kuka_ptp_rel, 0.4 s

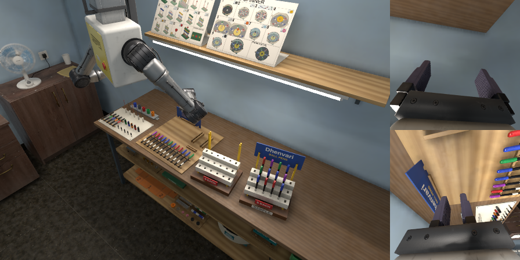R joints 33 24 -78 94 43 -74 -40, 364 -47 168, -4 14 -99, -95 -30 0, 24. L joints -42 17 19 133 12 -50 18, 271 409 304, 69 19 -70, -27 96 0, 94. Torso joints 656. Base. Camera -344 -1259 1171, 42 65 -63, 84 -55 -1

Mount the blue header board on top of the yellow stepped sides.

R: PTP_REL {A1 3.99, A2 -12.76, A3 1.39, A4 -18.04, A5 2.98, A6 2.59, A7 -4.99}
